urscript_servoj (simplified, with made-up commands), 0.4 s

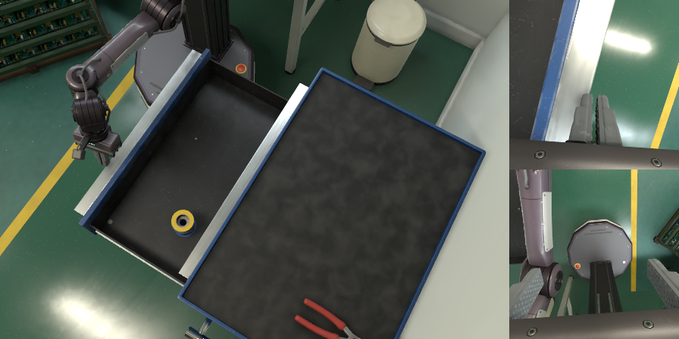R joints 146 9 -103 95 -84 55 172, 371 14 1242, 0 0 -100, 0 -100 0, 110. L joints 35 -12 -2 59 56 -73 142, 638 189 815, 26 7 -96, 18 -98 -2, 4. Torso joints 747. Camera 829 765 2081, -28 -16 -95, -51 86 1
right: servoj([2.5554, 0.1598, -1.7922, 1.6568, -1.4623, 0.9622, 3.0077])
right: rq_move(0)
left: servoj([0.6085, -0.2071, -0.0377, 1.0257, 0.9729, -1.2690, 2.4715])
left: rq_move(246)
set_torso([0.747])

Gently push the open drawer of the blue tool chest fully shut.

right: servoj([2.5558, 0.1548, -1.7998, 1.6458, -1.4640, 0.9658, 2.9967])
left: servoj([0.6116, -0.2192, 0.0000, 1.0106, 0.9353, -1.2565, 2.4769])
left: rq_move(255)
set_torso([0.746])
